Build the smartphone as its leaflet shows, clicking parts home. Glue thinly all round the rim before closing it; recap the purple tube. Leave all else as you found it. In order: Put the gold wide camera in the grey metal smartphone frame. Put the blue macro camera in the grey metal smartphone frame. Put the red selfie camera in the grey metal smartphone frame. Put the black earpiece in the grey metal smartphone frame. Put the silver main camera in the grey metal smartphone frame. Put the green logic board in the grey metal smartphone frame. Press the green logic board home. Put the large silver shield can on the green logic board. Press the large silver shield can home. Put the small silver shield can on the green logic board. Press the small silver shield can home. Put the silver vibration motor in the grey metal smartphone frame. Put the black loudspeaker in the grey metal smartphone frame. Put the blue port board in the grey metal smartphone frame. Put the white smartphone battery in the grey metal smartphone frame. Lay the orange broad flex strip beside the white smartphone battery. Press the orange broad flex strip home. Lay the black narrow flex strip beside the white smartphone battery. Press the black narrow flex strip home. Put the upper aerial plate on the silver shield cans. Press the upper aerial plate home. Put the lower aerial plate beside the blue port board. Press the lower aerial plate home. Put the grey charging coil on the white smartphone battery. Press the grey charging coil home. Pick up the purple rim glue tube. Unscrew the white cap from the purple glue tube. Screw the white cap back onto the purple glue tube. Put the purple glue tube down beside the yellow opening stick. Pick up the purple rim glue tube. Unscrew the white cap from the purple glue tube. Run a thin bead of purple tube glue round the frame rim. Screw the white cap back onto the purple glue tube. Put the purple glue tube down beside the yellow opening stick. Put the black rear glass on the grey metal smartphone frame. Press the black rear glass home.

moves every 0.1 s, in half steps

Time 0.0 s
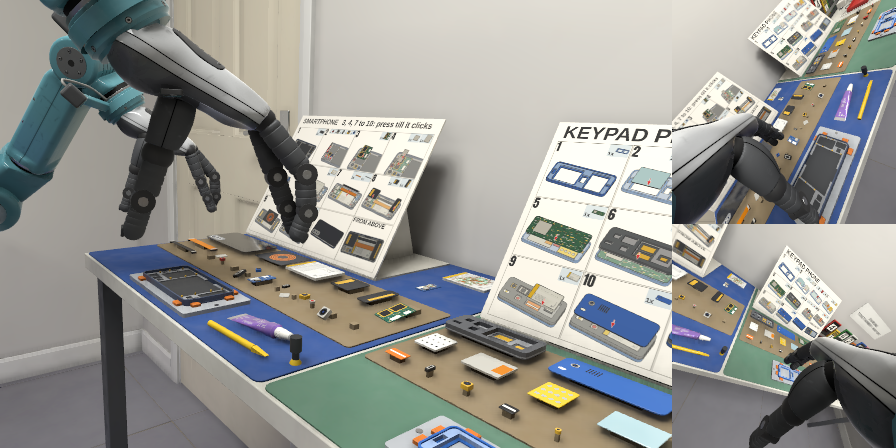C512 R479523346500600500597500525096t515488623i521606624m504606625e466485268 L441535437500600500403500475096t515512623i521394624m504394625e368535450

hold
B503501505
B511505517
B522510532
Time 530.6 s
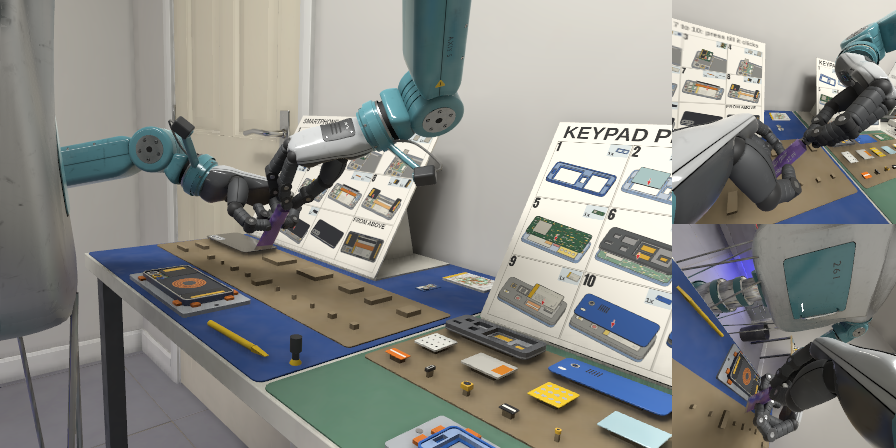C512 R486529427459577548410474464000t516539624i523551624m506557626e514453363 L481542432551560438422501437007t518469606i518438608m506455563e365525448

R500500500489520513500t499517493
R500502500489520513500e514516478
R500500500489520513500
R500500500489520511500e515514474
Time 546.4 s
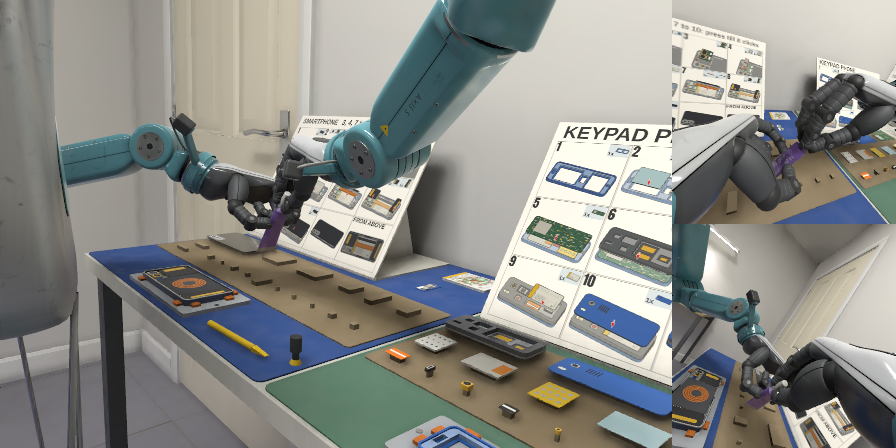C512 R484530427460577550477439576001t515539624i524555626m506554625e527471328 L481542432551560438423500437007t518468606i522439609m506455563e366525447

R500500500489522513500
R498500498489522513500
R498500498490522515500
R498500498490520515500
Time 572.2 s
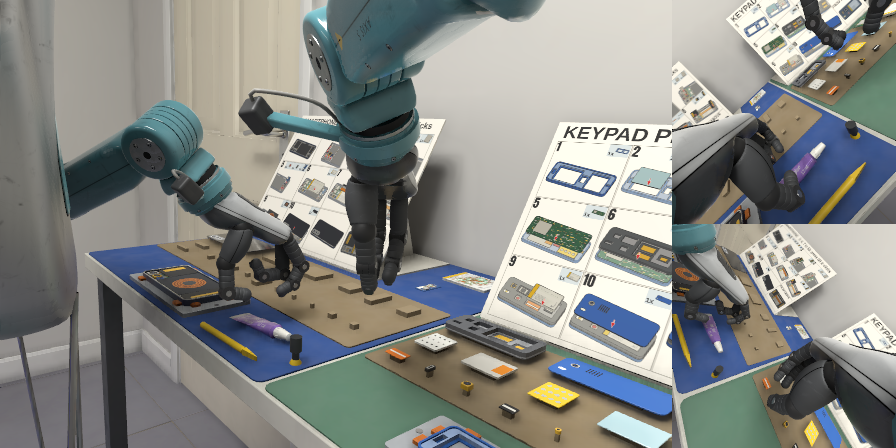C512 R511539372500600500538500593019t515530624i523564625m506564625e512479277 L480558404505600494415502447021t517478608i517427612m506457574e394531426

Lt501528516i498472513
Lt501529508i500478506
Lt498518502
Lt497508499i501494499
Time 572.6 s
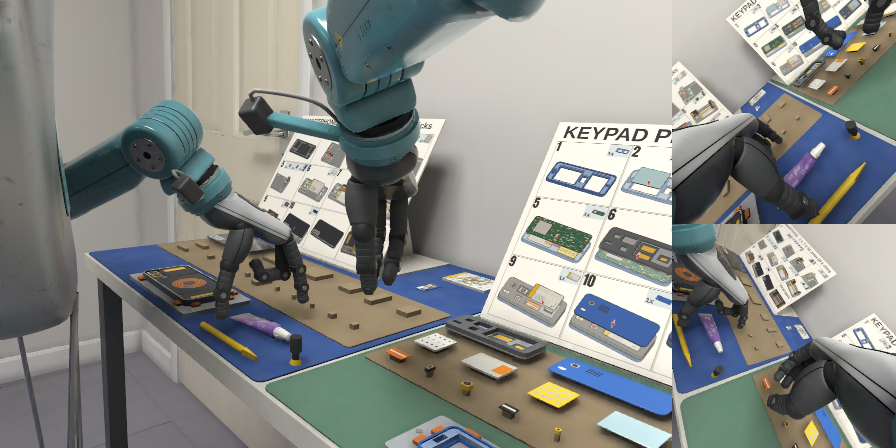C512 R511539372500600500538500593019t515530624i523564625m506564625e512479277 L480558404505600494415502447068t517510624i515398625m506457574e394531426

Lt497504499
hold
hold
Rt504502500i501504501m500501501
Rt527513497i502523501m500513504
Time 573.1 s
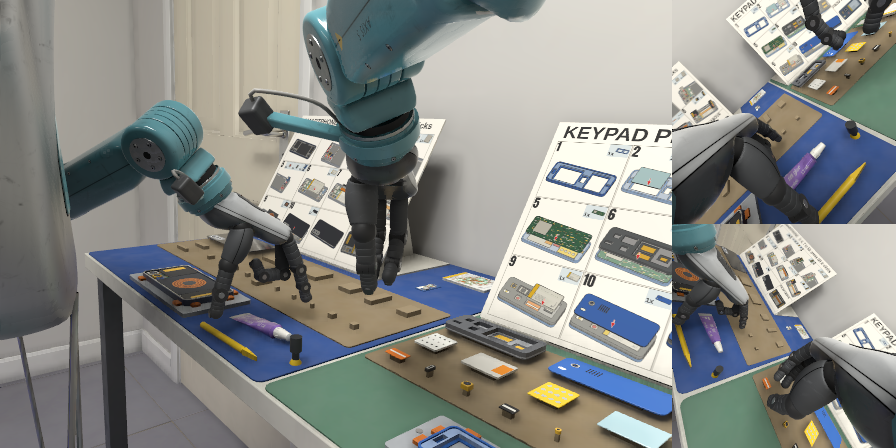C512 R511539372500600500538500593019t516530624i524565625m506564625e512479277 L480558404505600494415502447072t515512623i515395624m506457574e394531426

Rt546532485i503551493m500546503
Rt546548469i502563480m499573488
Rt522556457i501554472m498568478
Rt498547461i500529479
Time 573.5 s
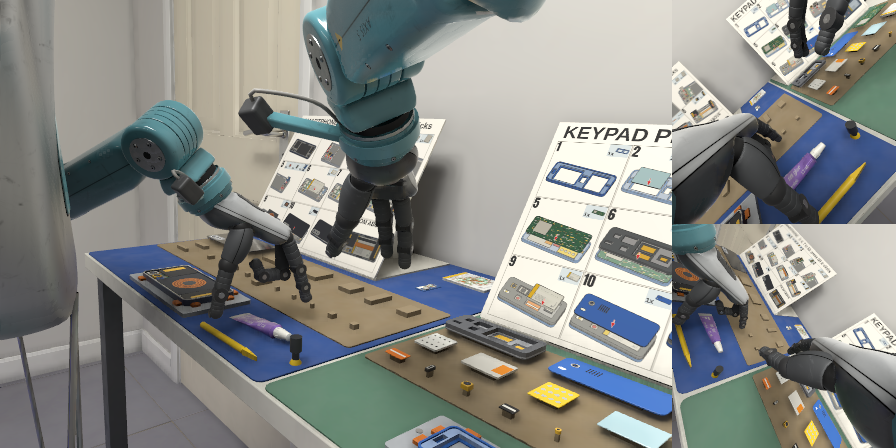C512 R511539372500600500538500593041t569575597i527629610m506633619e512479277 L480558404505600494415502447072t515512623i515395624m506457574e394531426

Rt490527477i500512489m499516488
Rt493510493i499500501m499503497
Rt497494506i493478518m499478513
Rt493479513i490445529m499430515
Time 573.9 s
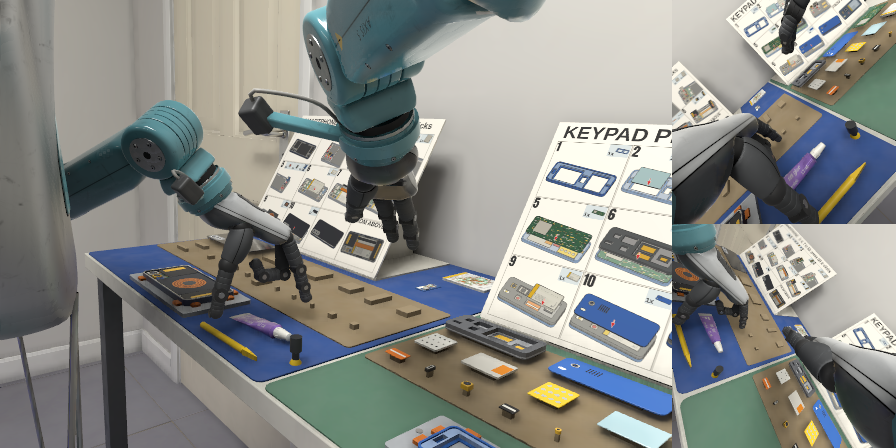C512 R511539372500600500538500593024t561600577i525636605m504643612e512479277 L480558404505600494415502447072t515512623i515395624m506457574e394531426

Rt481466512i493420521m501403483
Rt467458502i498429507m502423455
Rt465457495i500462498
Rt469457496i500486498
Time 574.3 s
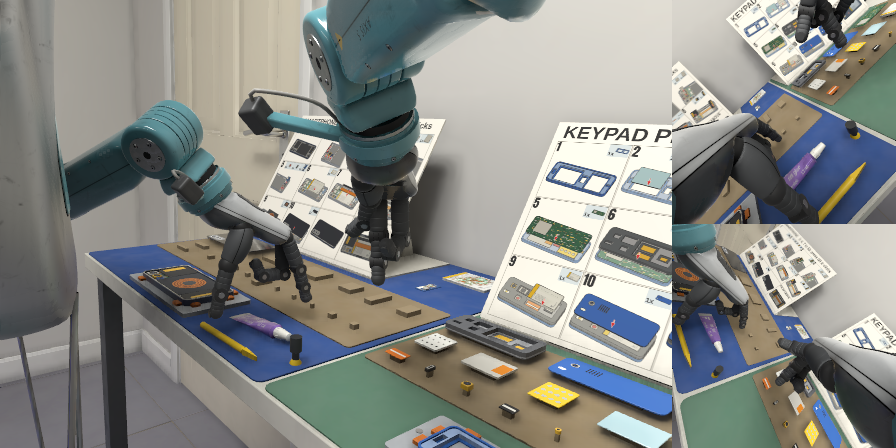C512 R511539372500600500538500593000t553588589i516561628m506545583e512479277 L480558404505600494415502447072t515512623i515395624m506457574e394531426

Rt472459492i499494498m500498493
Rt473458490i499495499m500499495
Rt473458490i499494498m501500497
R493502507500496500500t474458490i498494498 L499500512t500491502i499508502
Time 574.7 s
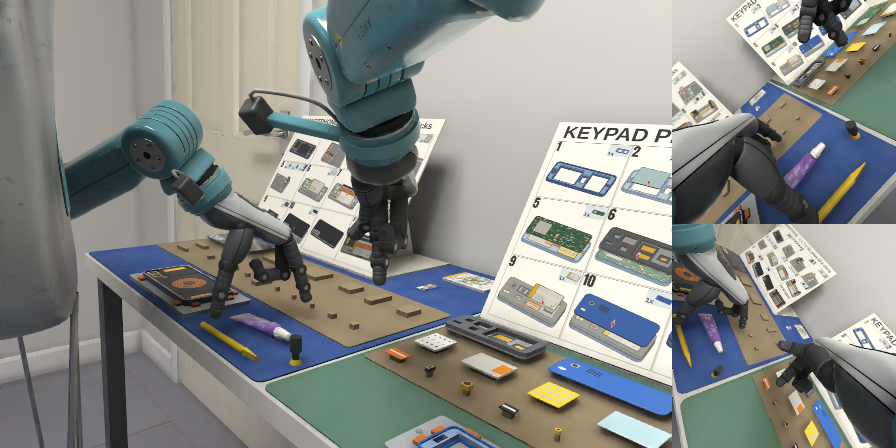C512 R511539372500600500538500593000t551587591i515561628m506543575e512479277 L480558404505600494415502447072t515512623i515395624m506457574e394531426

R478508516500492500500t476459491i498493498m500500499 L493498533t500488503i500512503m500500499
R461516530498488500500t477459490 L486498560500498502500t500494501i500506501m500499500
R444524542498484500500t476456489i497495499 L480496582502496502500t500496501i500504501e471494553
R435526553500480500500t478458490 L476496599t500488501i500511501m500500498e466488564
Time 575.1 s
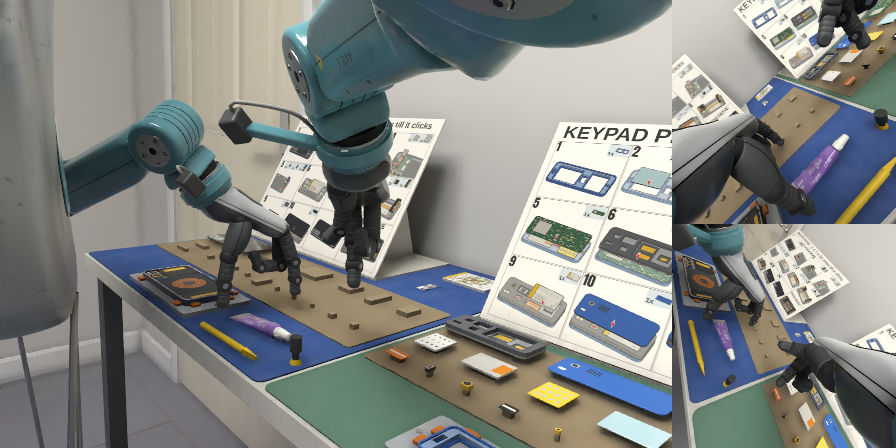C512 R504542377500600500530500595000t551587590i515560627m506543574e513485283 L478557415505600495416501446059t515504625i515404626m506456574e390531433

R430528558500478500500t479457489i496495498 L475496607502496502500t500501500i500501500m500501500e460484564
R426530558500478500500t479458490i496495498 L475494609t500493501i500507501m500501499e460482562
R424532558500478500500t478456488i496495498 L475494609502496502500t500505499i500493499m500500501e460478560
R426532558500478500500t480457489i496494499 L475496609502496502500t500497500i500502500
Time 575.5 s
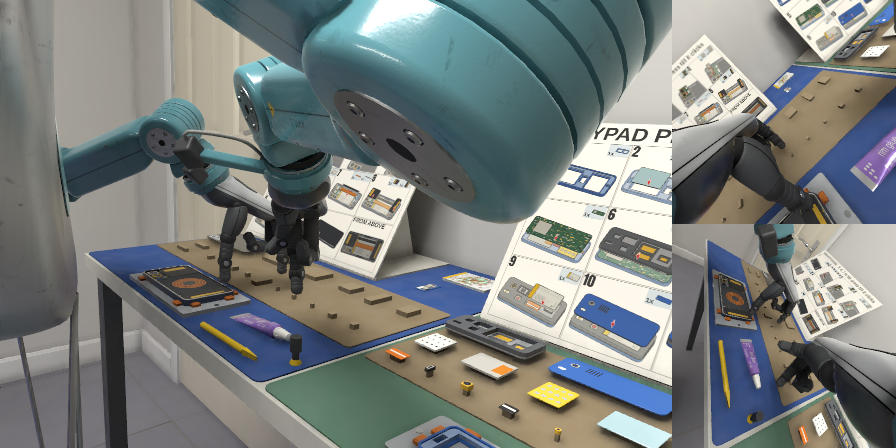C512 R489548389500600500514500599000t551587590i515561627m506543574e513498297 L472556437504600496417501444050t515498626i515410627m506457573e382527446

R426530558500478500500t480457489 L475496609502496502500t500490500i500510500m500500497
R427528556502478500500t478456489 L473496609502496502500t501480500i501521500
R435526551502480500500t478456488i496494498 L473496609502496502500t500506499i500493499m500500501
R448520542500484500500t478456489 L475496609502496502500
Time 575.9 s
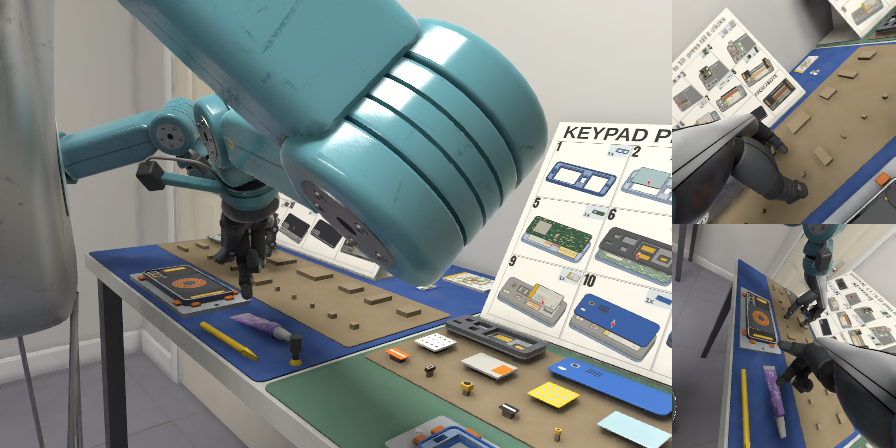C512 R474554401500600500499500600000t551587590i515562628m506543574e509508312 L466555460503600498419501442033t516487626i516421627m506457571e374521456

R463514530500488500500t480458490 L475494607502496502500
R478510516t480458490 L475494607502496500500
R491504507t478456488i496494498 L475494609502496500500e474462541
R496500500500498502500t480457490 L473496609502496502500
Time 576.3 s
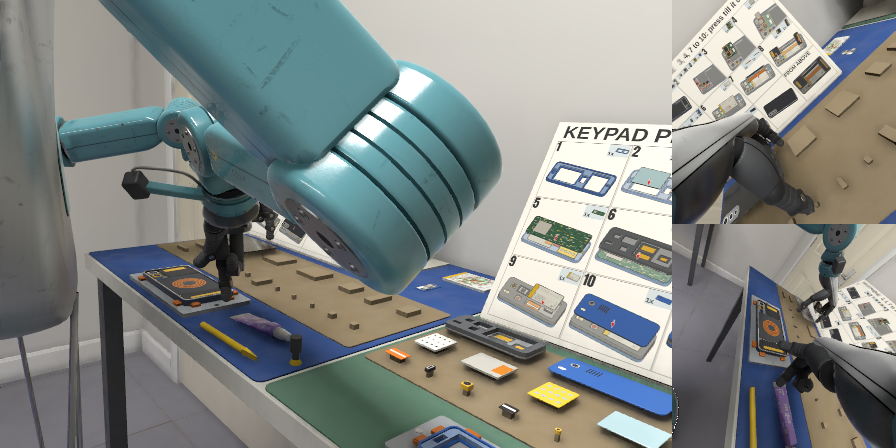C512 R468556405501600500493500600000t551587590i515561627m506543574e507511318 L461554483502600499420501439057t515502625i515405626m506457574e368514465

R500500500t480457489 L475494609502494502500
R502500500500500500500t480458490 L475496605
Rt478456489 L478496599502496502500
Rt480457489 L482504576
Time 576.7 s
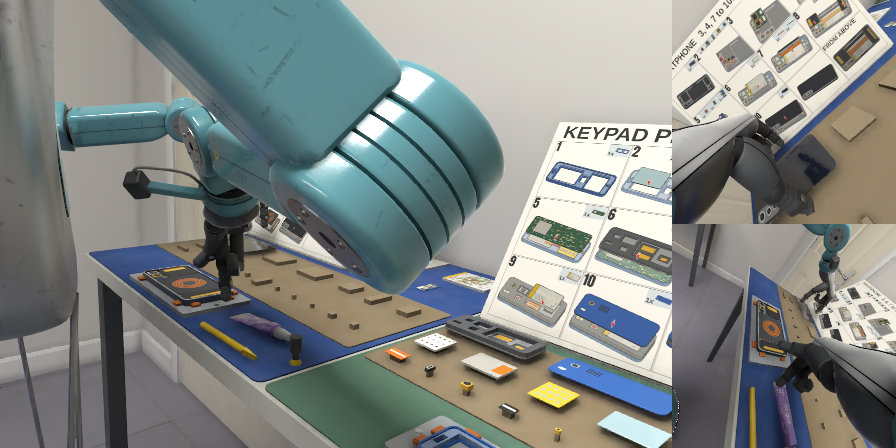C512 R468556405500600500493500600000t551587590i515560627m506543574e508510318 L455554505500600500422500437057t515502625i515404626m506457574e366507471

Rt480457489 L490518543
Rt478456489 L496524517
Rt478456488 L498516502
Rt478456489
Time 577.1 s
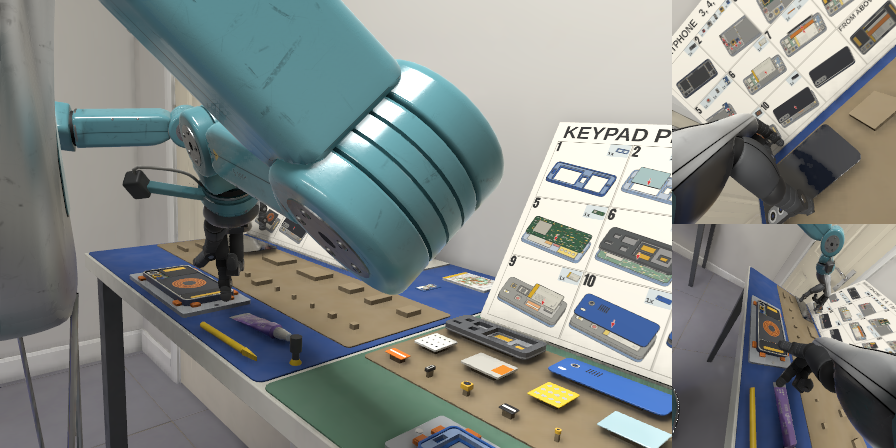C512 R468556405500600500493500600000t551587590i515560627m506543574e508510318 L454557511500600500423500437057t515502625i515404626m506457574e366507471

Rt480457490
Rt480457490
Rt478455488 L500500500
Rt480457490
Rt480457489
Rt480457490
Rt478456489
Rt480457489
Rt480457489 L500502500
Rt478456489 L498514498
Rt478455489 L498526498
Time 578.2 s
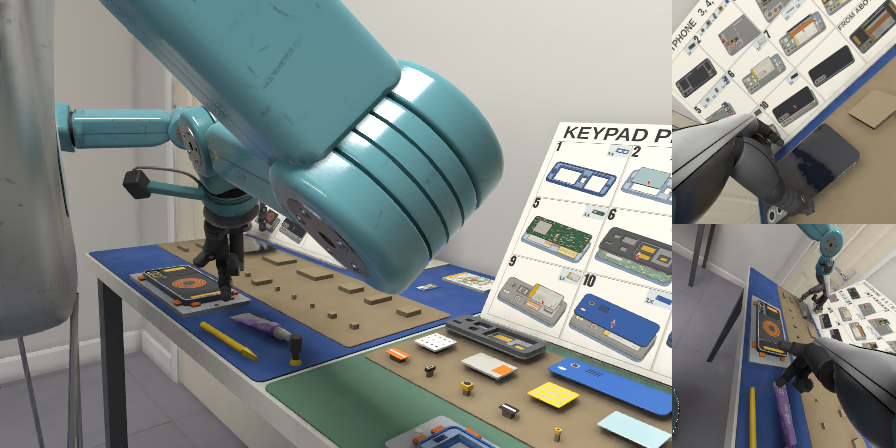C512 R468556405500600500493500600000t551587590i515560627m506543574e508510318 L454558510500600500423500437057t515502625i515404626m506457574e366507471

Rt478456489 L498530498
Rt480457490 L500526500
Rt480457490 L500514500
Rt478455488
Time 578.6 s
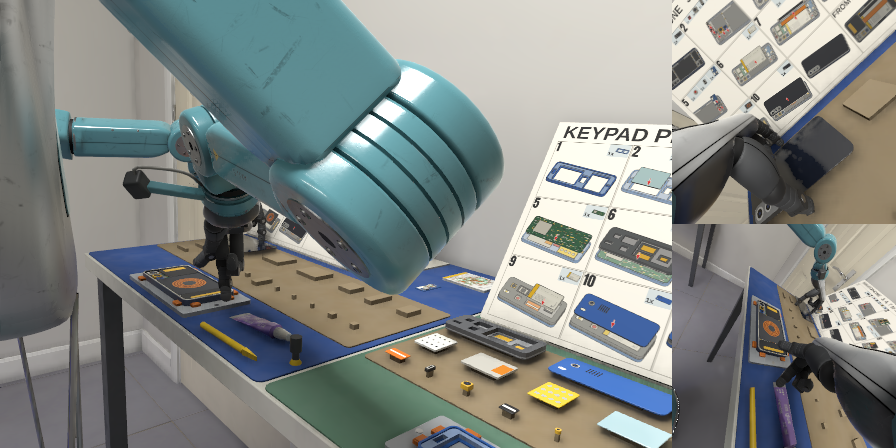C512 R468556405500600500493500600000t551587590i515560627m506543574e508510318 L454563510500600500423500437057t515502625i515404626m506457574e367509469

Rt480457490 L500500500
Rt480457489
Rt480457490
Rt478456489 Lt500496500i500504500
Rt480457489
Rt480457489i496495499
Rt478456489 Lt500497500i500503500
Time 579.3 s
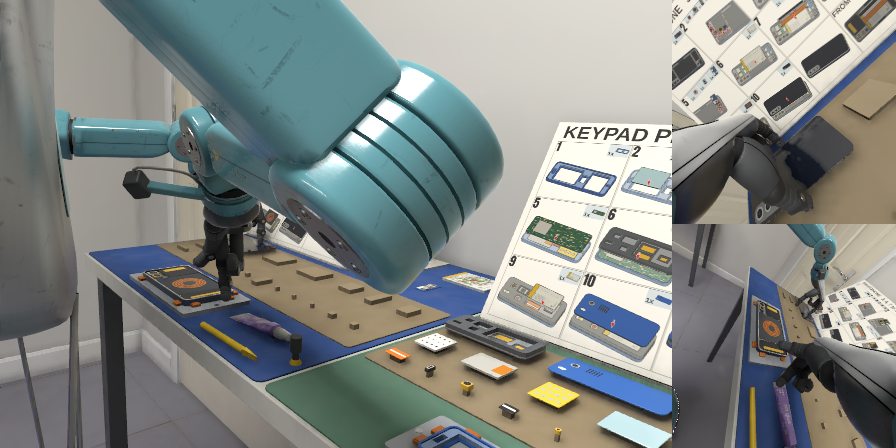C512 R468556405500600500493500600000t551587590i515562628m506543574e508510318 L454563510500600500423500437051t515499625i515408626m506457574e367509469

Rt478455489 Lt500496500i500503500
Rt478456489i496494498 Li500503500
Rt480457490 Lt500499500i500501500
Rt480457490i496494498 Lm500500498
Rt478455488 Lt500498500i500502500m500500497
Rt479457490
Rt480457489 Lm500500498
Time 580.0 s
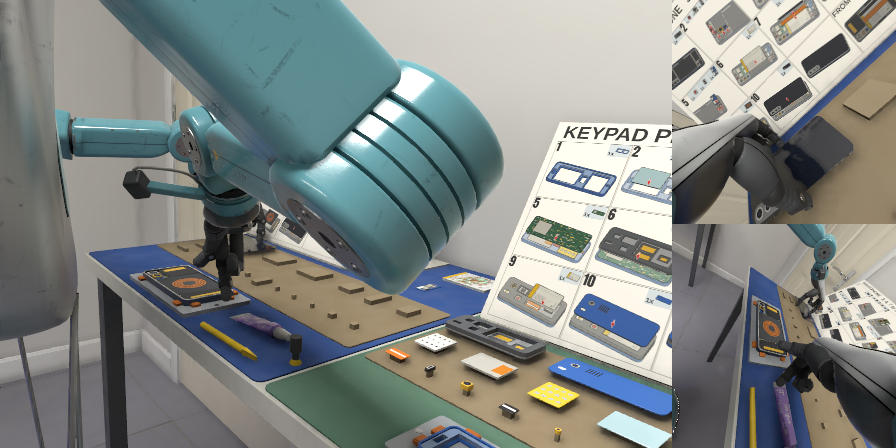C512 R468556405500600500493500600000t551587590i515561627m506543574e508510318 L454563510500600500423500437050t515498624i515409625m506456571e367509469

Rt480457490 Lt500497500
Rt478456489 Li500503500
Rt480457489 L500498500
Rt480457489 L500480500
Rt478456489 L499464492
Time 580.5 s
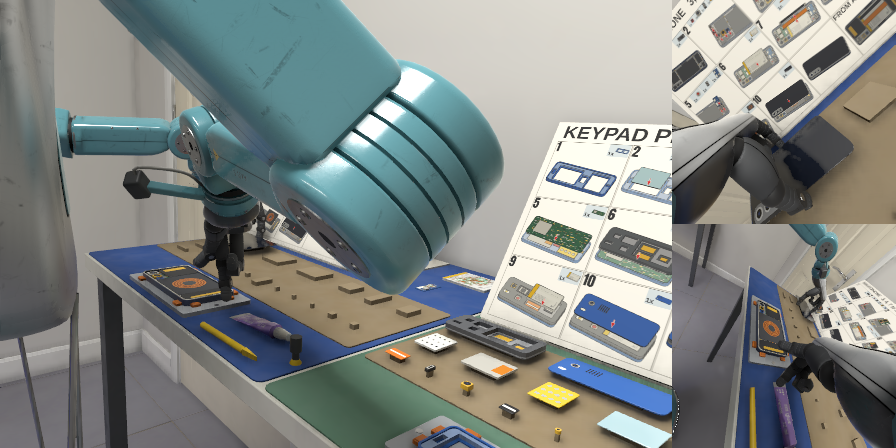C512 R468556405500600500493500600000t551587590i515561627m506543574e508510318 L454560510500600501423500437050t515498624i515410625m506456570e366509469

Rt478456489 L496464464
Rt478456489 L493476432
Rt480457490 L491490410
Rt480457490 L490496403
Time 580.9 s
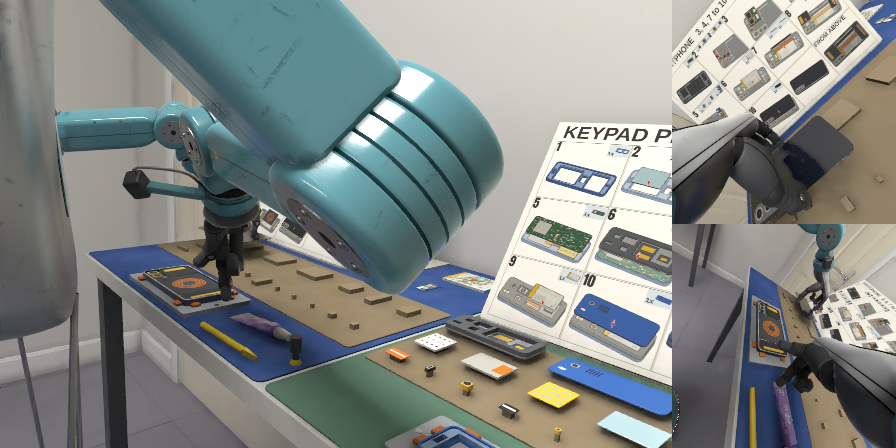C512 R468556405500600500493500600000t551587590i515561627m506543574e508510318 L452556496500600501423501437050t515498624i515410625m506456570e362509468

Rt478455488 L489500399
Rt479457490 L491500396
Rt480457489 L491502396498500500500
Rt480457490 L489502399
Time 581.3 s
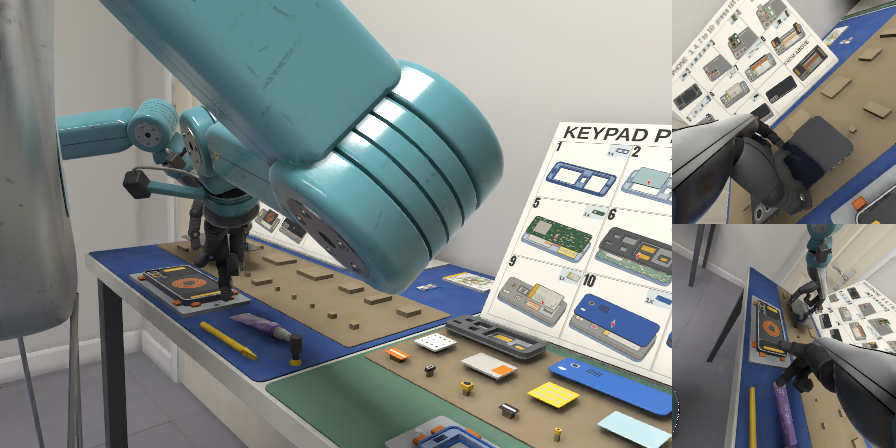C512 R468556405500600500493500600000t551587590i515561627m506543574e508510318 L450556474501600501423501436050t515498624i515410625m506456570e358514462

Rt478456489 L489502399e497524468
Rt480457489 L491500396
Rt480457489 L491500396
Rt478456489 L490500401
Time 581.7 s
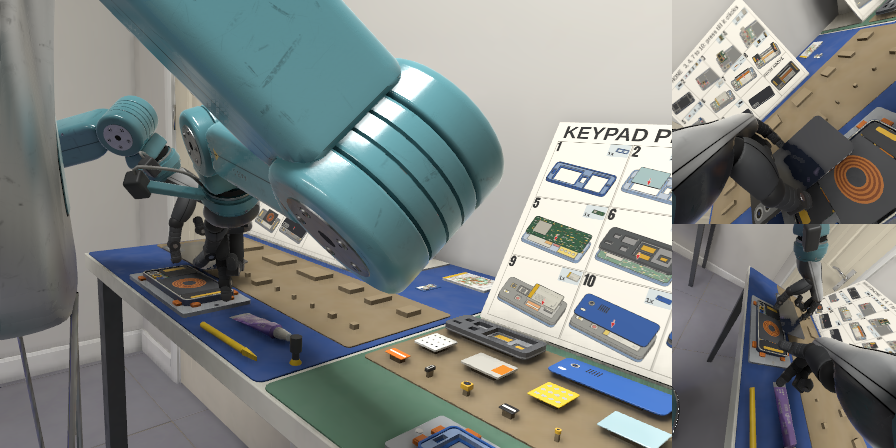C512 R468556405500600500493500600000t551587590i515561627m506543574e508510318 L449556453501600500423501436050t515498624i515410625m506456570e358520454

Rt478456489 L490502408500500500500
Rt478456489 L492504420
Rt480457490 L495516448
Rt480457490 L498526476
